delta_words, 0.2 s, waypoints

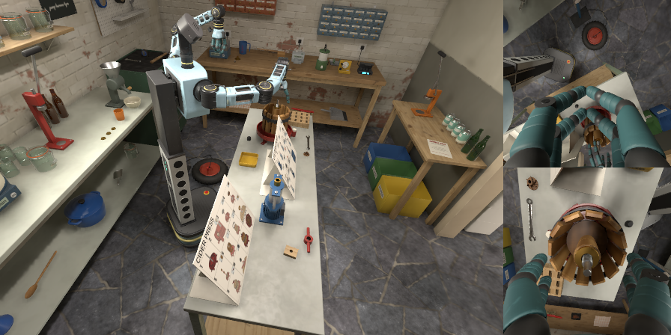R 213 738 1513, 0 100 0, -100 0 -2, 111, tips 19 -64 132, 19 63 131, -19 63 131, -19 -63 131. L -180 530 1737, 0 100 0, 62 0 78, 0, tips 19 5 130, 19 -8 130, -19 -7 130, -19 6 131. Base. Camera 1022, 4 66 75, 100 -6 0

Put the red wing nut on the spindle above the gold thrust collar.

R right 1 up 20 near 17 cw 2 close 21t500511500i500488500m500488500r500512500 L right 0t500498499i500503499m500504499r500496499 B500500500
